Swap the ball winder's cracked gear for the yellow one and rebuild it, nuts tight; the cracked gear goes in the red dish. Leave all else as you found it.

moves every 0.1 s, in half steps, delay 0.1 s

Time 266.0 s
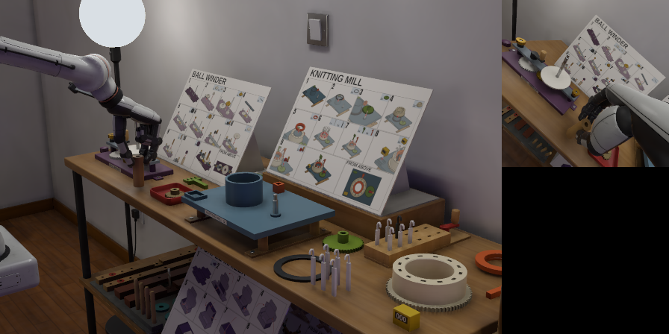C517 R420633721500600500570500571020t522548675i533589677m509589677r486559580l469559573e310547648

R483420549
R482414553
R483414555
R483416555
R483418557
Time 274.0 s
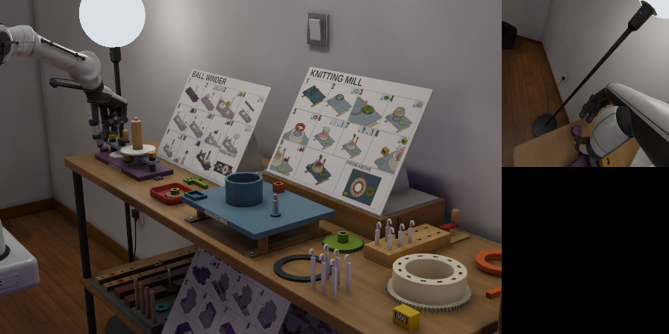C517 R377646816501600500525500597042t521535677i533598678m509598678r486557594l470556584e339552689

R498508494t500504500i500496500m500496500
R498520492
R498528494t500502500i500499500m500499500
R499524498t500509498i500497499m500497499r500501498l500500499
R499514498t500502500i500499500m500499500r500501500l500500501
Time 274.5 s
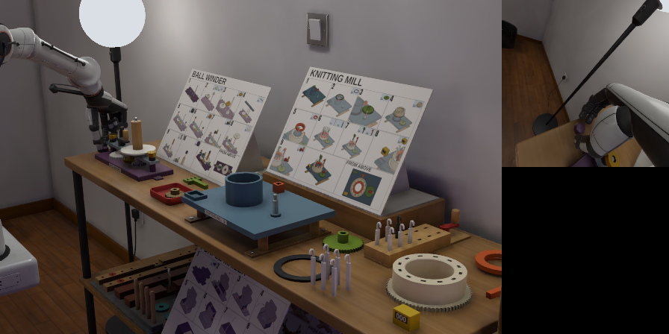C517 R377652815500600500525500597034t522540676i533595678m509595678r486557593l470556584e340552690

Rt500508498i500496499m500495499r500501498l500500498
Rt501509498i499495499m500495499r500500496l501501496
Rt501516495i499492498m500492497l501501496
R499498498t501516495i499492498m500492497r500500496l501501496
Ri499491498r500500496l501501497
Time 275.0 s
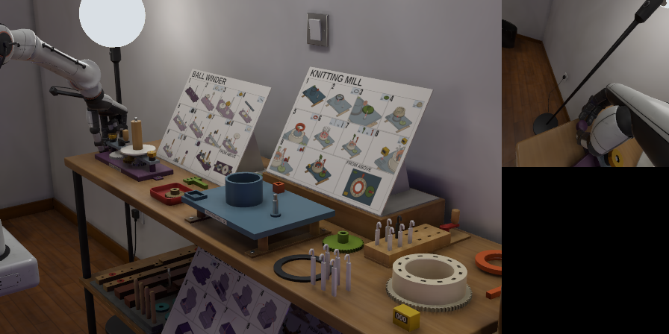C517 R377652815501600500525500597019t522549674i533591677m509589676r486557588l470557580e340552690

Rr500501496l501501497
Ri499490498m499494498r499501496l500501497
Rt502514496m499493498r499501496l500501497
Rr499501496l500501497
hold
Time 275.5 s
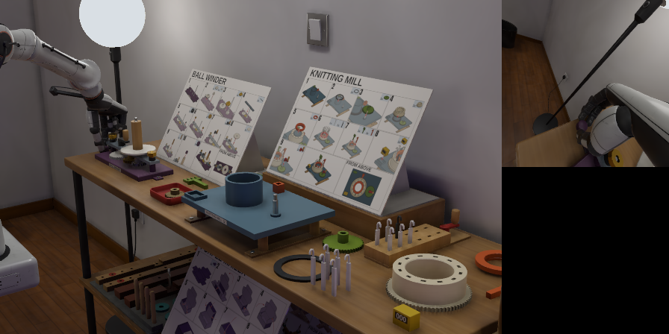C517 R377652815501600500525500597018t522549674i534590677m508587676r486558582l469559575e340552690

Rt502515496i498490497r500502497l500501498
hold
hold
Rt502516495i499489497m500493498r499502499l500500499
hold
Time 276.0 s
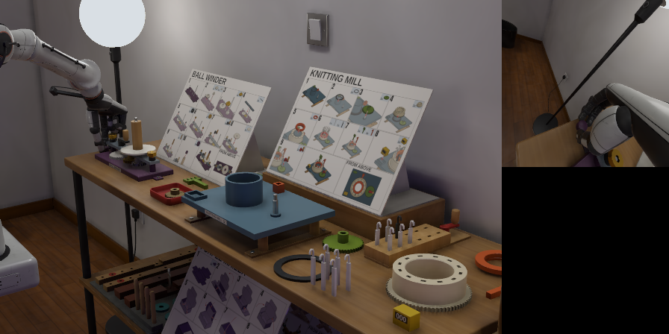C517 R377652815500600500525500597018t522549675i533590677m508587676r486560580l469560573e340552690

hold
R499480498
R501456496
R504426491500502500500
R507408479501504502500
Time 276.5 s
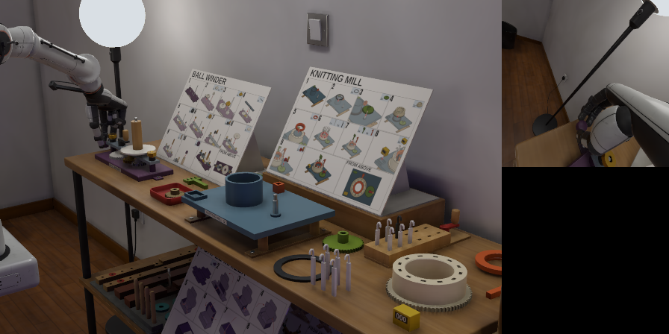C517 R377644815500600500526500597018t522549675i534589677m508587677r485561579l468560572e339551687

R517408458500510500500
R524424433498518501500
R530436416498522501500
R533442407498524501500
R535446405498524501500
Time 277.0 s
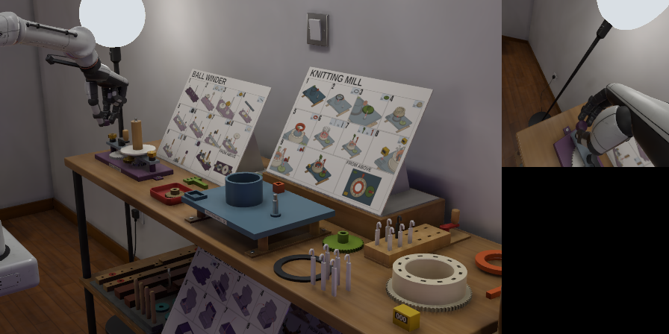C517 R384623797500600501541499591018t522549675i534589677m508587677r485561579l468560572e333546670

R535446405498524499500
R537448406498526499500
R542450409496526501500
R560460418496524501500
R576474432496520499500
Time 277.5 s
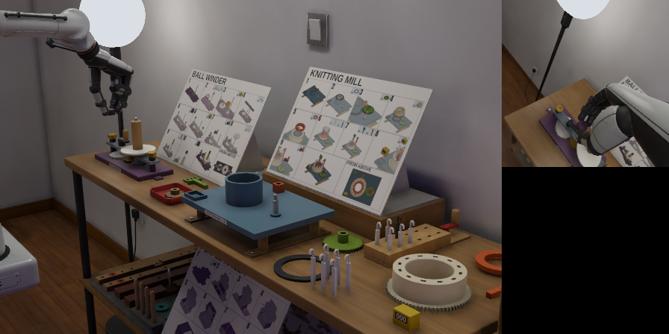C517 R396610773500600502561499579018t522549675i534589677m508587677r485561579l468560572e325545654

R584488451496518499500
R580496468496514499500
R557508481498508499500i497488497
R530514489498504499500
R511510495
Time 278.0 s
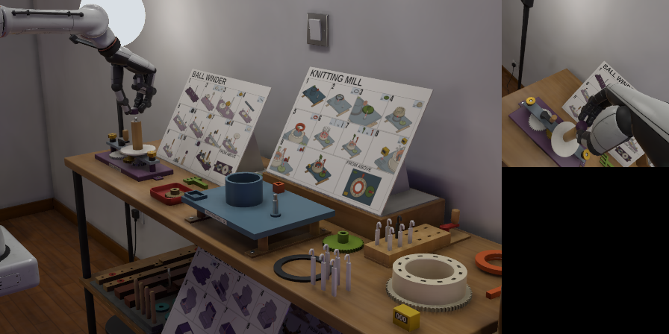C517 R413610765499600500569501572018t522549675i533589678m508587677r485561579l468560572e328545658

R504502499499502498500
hold
hold
R498500494
R498502492
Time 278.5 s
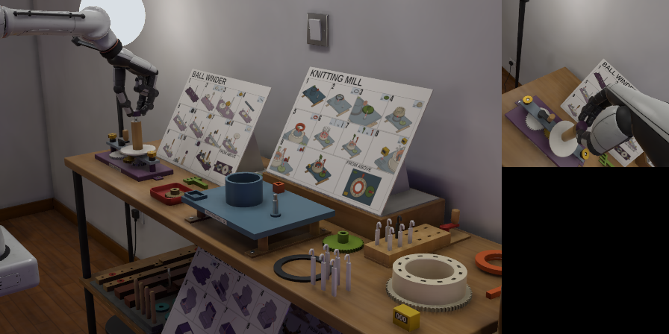C517 R413611765500600500570500571018t522549675i533589678m508587677r485561579l468560572e328545658

R498504494
R499506498
R499506498
R499504498
R499502498
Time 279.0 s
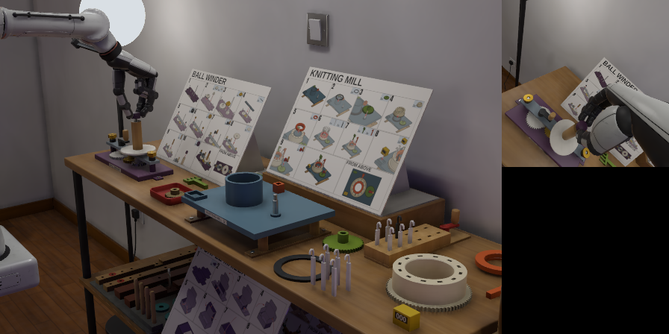C517 R413612764500600500570500572018t522549675i533589678m508587677r485561579l468559572e327545657

hold
hold
R499508498t502521493i498486495m500491497
R499516498t504535486i497479492m500485494r500500501l501500501
R499520498t505537484i497477491m500483492
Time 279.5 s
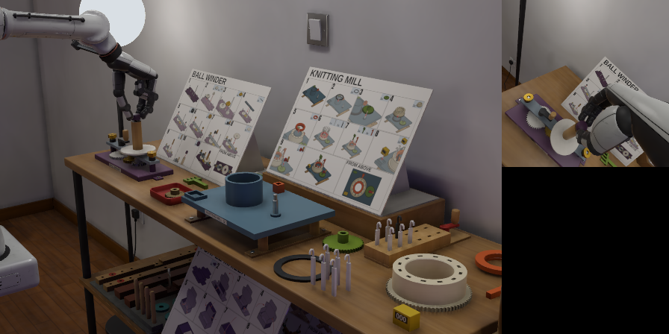C517 R413614764500600500570500572017t521549675i533588678m508586677r485561579l468560572e327545658

R499524498t505539483i497477491l501500500
R499532498r500500499
R499538498i496480493m499482492
R498540499
hold
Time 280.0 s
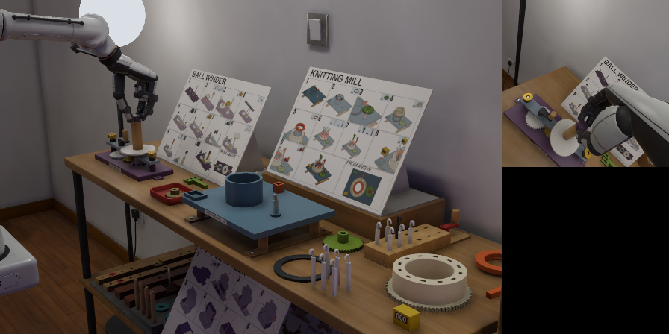C517 R413615764501600502570498571016t521549675i534588677m508586676r486561579l469559572e327544657

R499532498
R499522498
R499514498
R499508498
R499506498
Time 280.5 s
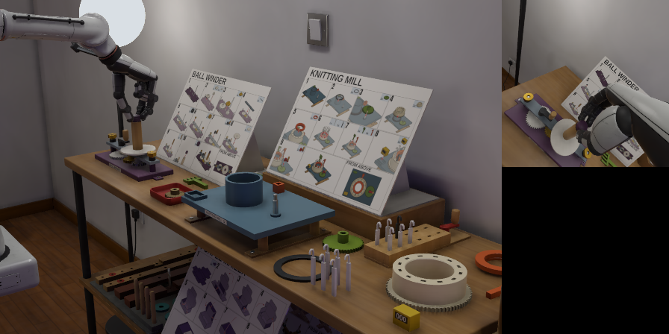C517 R413614764500600501570499572016t521549675i533588677m508586676r486561579l469559572e327545657

hold
hold
R499500498
R499496498
R499496498
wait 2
Rt502521493i498489497m500491496
Rt500501500i500499500m500499500
Rt500499500i500501500m500501500
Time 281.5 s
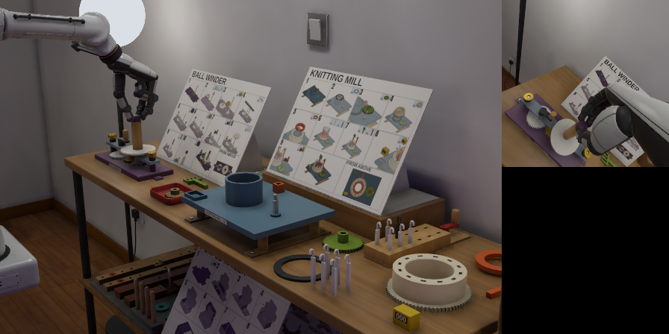C517 R413614764500600500570500572018t521548675i534589678m508586677r486561579l469559572e327545657

Rt500499500i500502500m500502500
Rt500499499m500502499
Rt500498500i500502500m500502500
Rt500496500i500504500m500504500
Rt500497500
Rt500497500i500501500m500502500r500499501l500499501
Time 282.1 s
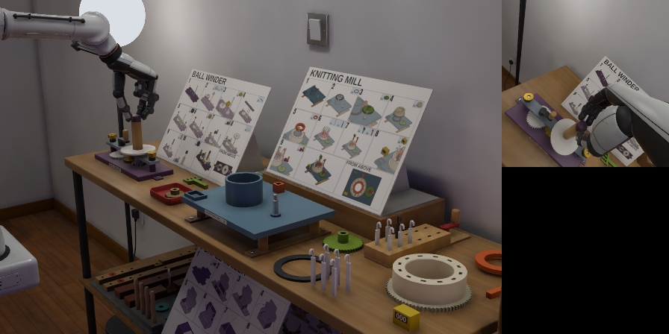C517 R413614764500600500570500571027t521544675i534593678m508591677r486561579l469559572e327545657

Rt500497501i500499500r500496504l501498505
R499490498t501491501i500504500m501506501r500497509l500498504
R499476498t501486501i500511500m501512501r500500507l501498508
R491464498t501486500i500513500m501514501r500499505l501499505
R477462494r500500503l501500504
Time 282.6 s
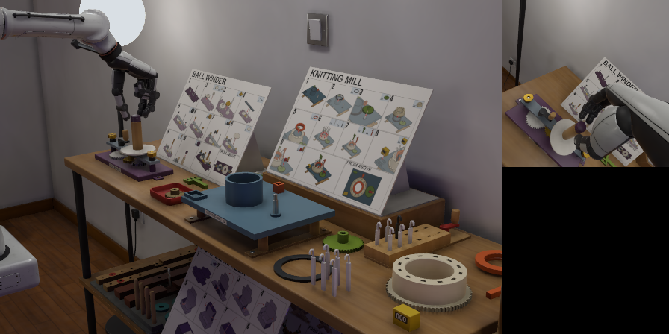C517 R413611764500600500570500571047t521533676i534601678m509601678r486558588l469557579e327545657

R458458491m500504500r500500503l501500502
R438450489r500500503l500500502
R428446490r500500503l500500502
R428444488l500499502
R438452489r500499502
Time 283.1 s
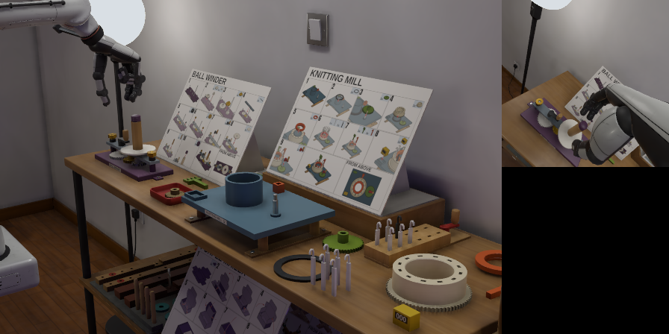C517 R398598762500600500570499571060t522526676i534607678m509607678r486558592l469556583e321545648

R456464492l501499501
R476480497
R491494498
R498500499
hold
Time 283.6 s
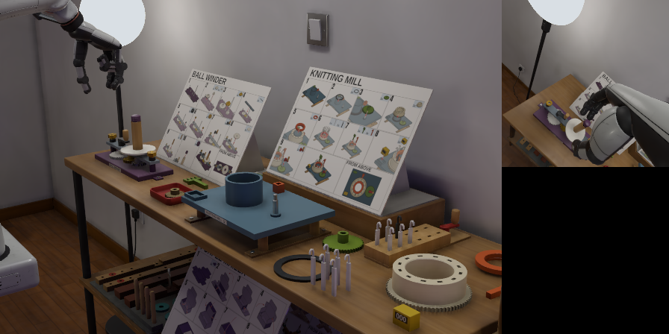C517 R390591761500600500570500572060t522526676i534607678m509607678r486557594l470555584e320546645

R501500498500500500500
hold
hold
R500498500
hold
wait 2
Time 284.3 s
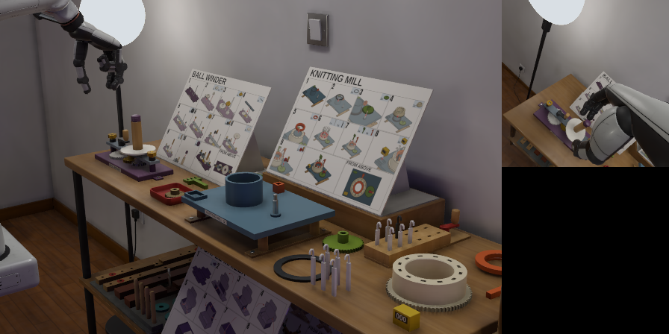C517 R390591761500600500570500572060t522526676i534607678m509607678r486557594l470555584e320546645

hold
hold
hold
hold
hold
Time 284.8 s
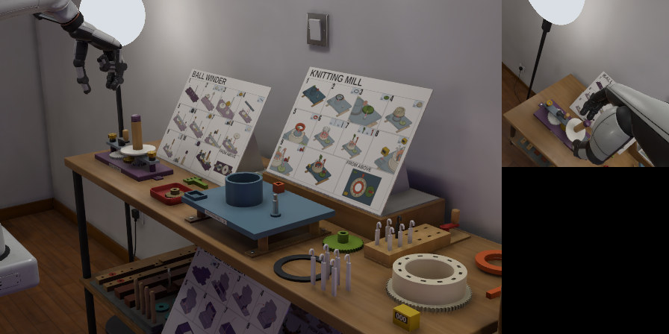C517 R390591761500600500570500572060t522526676i534607678m509607678r486557594l470555584e320546645

hold
hold
hold
hold
hold
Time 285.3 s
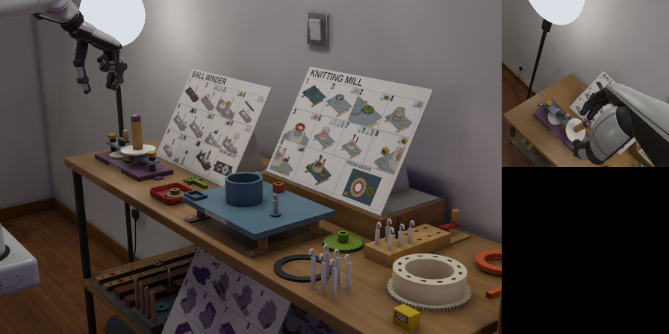C517 R390591761500600500570500572060t522526676i534607678m509607678r486557594l470555584e320546645

done
